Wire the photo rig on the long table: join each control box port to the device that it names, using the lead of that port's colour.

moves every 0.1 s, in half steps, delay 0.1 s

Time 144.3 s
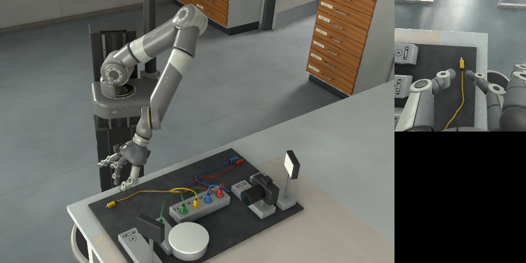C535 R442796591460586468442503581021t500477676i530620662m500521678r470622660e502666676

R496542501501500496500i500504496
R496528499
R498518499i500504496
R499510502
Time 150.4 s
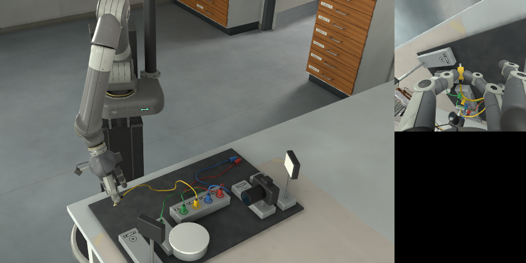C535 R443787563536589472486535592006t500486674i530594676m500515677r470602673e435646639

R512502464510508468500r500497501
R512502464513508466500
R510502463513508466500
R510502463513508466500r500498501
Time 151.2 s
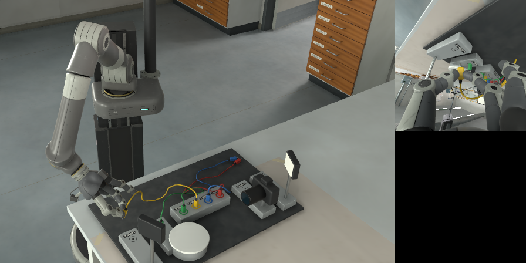C535 R449787547572567481512515598006t500486674i530594676m500515677r470595676e419664619

R518536470512506475500
R516538478510504482500
R513532485506502487500t500531482i500499501m500451467r500498500
R509524490503502490500t500527486i500494503m500457474r500495502
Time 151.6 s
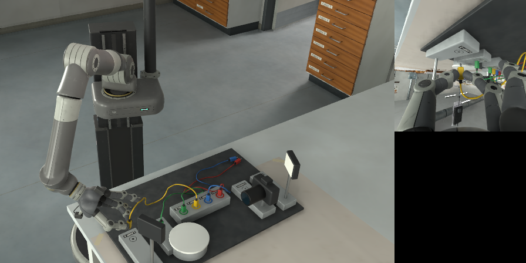C535 R453794540583554485517502599006t500486674i530594676m500515677r470595677e412679610

R506516494502502494500t500522489i500492503m500464480r500493503
R505510497503500497500t500517493i500494502m500471486
Rt500516493i500501500m500473487r500499500
R500502500i500504499r500503498
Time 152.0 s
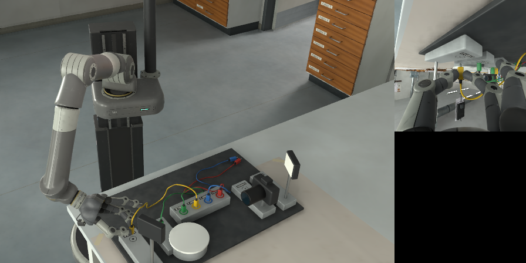C535 R455798539585550486518498598007t500485675i530587679m500515678r470588679e410685607

Ri500505498r500505498
R500500500
hold
Ri500502499r500502499
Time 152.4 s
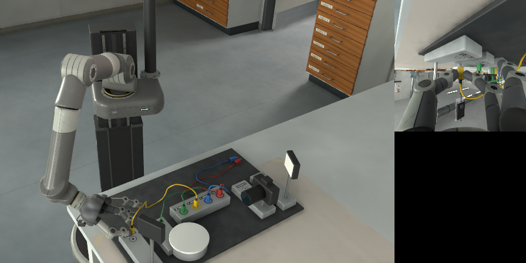C535 R455798539585550486518498598008t500485675i530592677m500515678r470593677e410686607

R500500500
R501504498
R501510496503500499500
R503512497
R501510498502500501500
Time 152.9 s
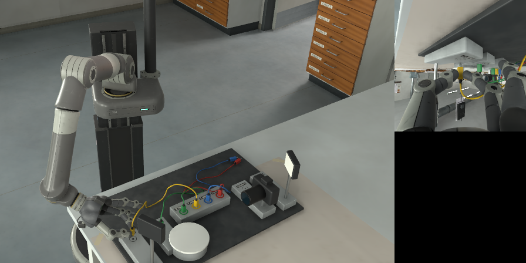C535 R455800538586550486518497598008t500485675i530594677m500515678r470594676e410687606

R500506500
R500506500
R500508500
R500508500
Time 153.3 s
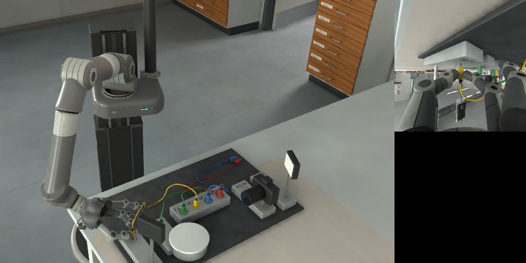C535 R455802538586550487518496598008t500485675i530594677m500515678r470594676e410689606

R500506500
R500504500
R500506500
R502506501t500518492i500501500m500471486
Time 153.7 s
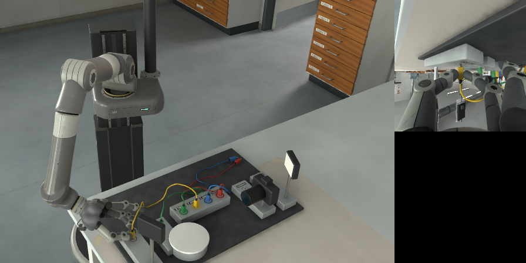C535 R455803538586550486518497598008t500485675i530594677m500515678r470594676e410690605

Rt500522489m500465481
R500504500t500526486m500460476
Rt500529484m500455472
Rt500532481m500451467
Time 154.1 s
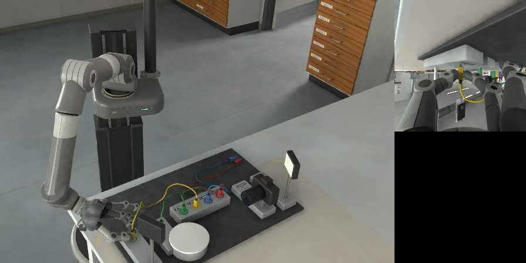C535 R455803538586550487518497598007t500485675i530595676m500515678r470594676e410690605

Rt500535479m500447462
R500506500
R500508500t500535479
R500510500
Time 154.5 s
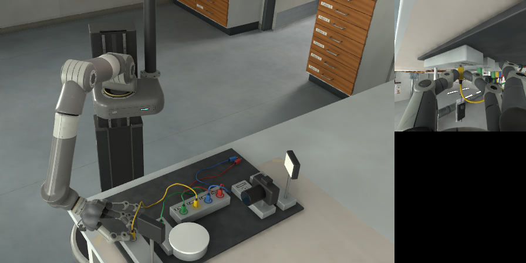C535 R455803538586550487517497598006t500486674i530595676m500515677r470594676e410690605

R502512501
R503512499
R503514499
R502514501
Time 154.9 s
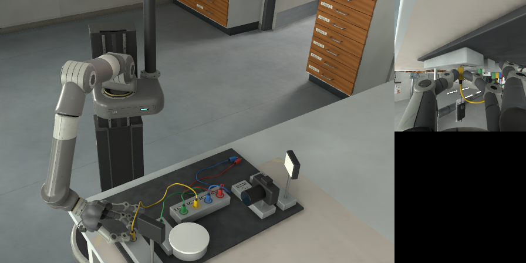C535 R455805538586550486517497598006t500486674i530595676m500515677r470594676e410691605

R502514501
R502514501
R502516501
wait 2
R502510501
R500502500
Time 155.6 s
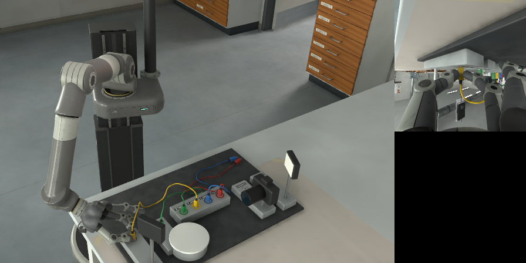C535 R455805538586549486518497598006t500486674i530595676m500516677r470594676e410692604

R500500500
R500500500
hold
Rt500531482i500498500m500451467r500499501
